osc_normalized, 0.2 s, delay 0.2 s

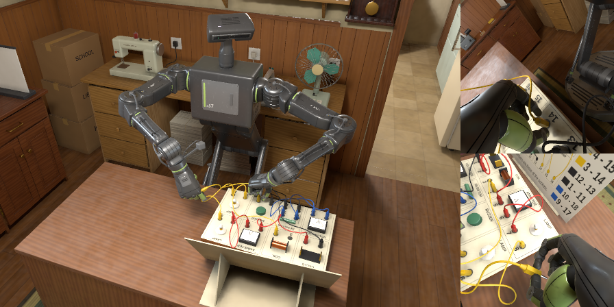R 484 63 910, -54 9 -84, 71 58 -39, 0, tips 19 35 106, 23 56 108, 6 45 63, -10 43 56, -22 42 51. L 350 256 839, -2 -3 -100, 28 96 -3, 10, tips 15 -29 124, 16 -65 125, 6 -44 73, -10 -40 65, -21 -39 58. Base. Camera 1436 488 1827, -77 -25 -58, -32 95 1

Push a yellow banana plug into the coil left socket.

[0.000, 0.000, 0.000, 0.000, 0.000, 0.000, 1.00, 0.000, 0.000, 0.000, 0.000, 0.000, 0.000, 0.000, 0.000, 0.000, 0.000, 0.000, 0.000, 0.000, 0.000, 0.000, 0.007, -0.016, 0.232, 0.017, -0.019, -0.049, 0.74, 0.000, 0.000, 0.000, 0.000, 0.000, 0.000, 0.000, 0.000, 0.000, 0.000, 0.000, 0.000, -0.004, -0.002, 0.008, 0.000, 0.000, 0.000]
